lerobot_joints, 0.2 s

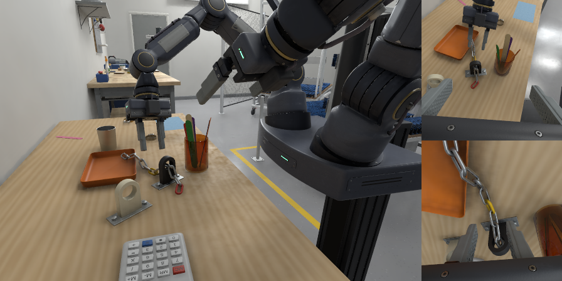R joints -7 53 11 78 -3 51 84, 541 6 77, -5 43 -90, -93 -36 -12, 40. L joints 17 2 -7 115 39 64 67, 393 217 246, 29 -74 -61, -92 -38 2, 110. Torso joints 537. Base. Camera 522 625 309, -21 -92 -34, -98 22 1
{"right_j1.pos": -7.0, "right_j2.pos": 53.2, "right_j3.pos": 10.8, "right_j4.pos": 78.2, "right_j5.pos": -3.3, "right_j6.pos": 50.7, "right_j7.pos": 83.7, "right_grip.pos": 36, "left_j1.pos": 16.9, "left_j2.pos": 1.9, "left_j3.pos": -7.4, "left_j4.pos": 114.9, "left_j5.pos": 38.8, "left_j6.pos": 64.3, "left_j7.pos": 67.5, "left_grip.pos": 100, "t1.pos": 537.3, "forward.pos": 0.0, "left.pos": 0.0, "turn_left.pos": 0.0}

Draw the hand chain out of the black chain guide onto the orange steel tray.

{"right_j1.pos": -8.7, "right_j2.pos": 55.8, "right_j3.pos": 10.1, "right_j4.pos": 76.1, "right_j5.pos": -4.7, "right_j6.pos": 51.6, "right_j7.pos": 83.2, "right_grip.pos": 36, "left_j1.pos": 16.9, "left_j2.pos": 2.0, "left_j3.pos": -7.5, "left_j4.pos": 114.9, "left_j5.pos": 38.8, "left_j6.pos": 64.3, "left_j7.pos": 67.4, "left_grip.pos": 100, "t1.pos": 537.4, "forward.pos": 0.1, "left.pos": -0.1, "turn_left.pos": 0.0}
